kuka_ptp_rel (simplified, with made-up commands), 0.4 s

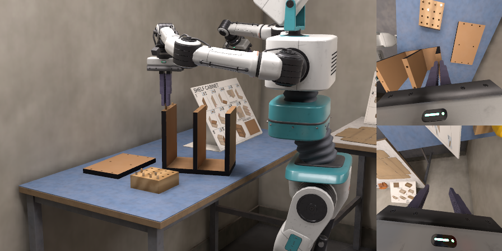R joints 115 59 -119 45 59 -102 98, 399 -760 327, -36 -61 -71, 86 -51 1, 66. L joints 98 12 -84 69 94 -100 -25, 527 48 260, 0 0 -100, 99 12 0, 6. Torso joints 378. Base. Camera -254 1935 605, 34 -92 -21, -94 -34 0

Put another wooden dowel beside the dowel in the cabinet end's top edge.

R: PTP_REL {A1 -0.28, A2 -0.34, A3 0.02, A4 -0.56, A5 0.13, A6 0.16, A7 -0.15}
L: PTP_REL {A1 -2.23, A2 0.41, A3 -0.71, A4 1.04, A5 -1.47, A6 1.82, A7 0.31}
L: GRIP(0.0)
